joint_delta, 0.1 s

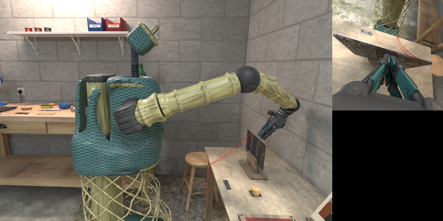R joints 112 1 46 61 -23 -96 38, 779 78 921, -60 0 -80, 0 100 0, 3. Torso joints 544. Base. Camera 271 -1118 1326, -5 98 -22, 100 5 0

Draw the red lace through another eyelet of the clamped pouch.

R484497502482519464498497 B500500500
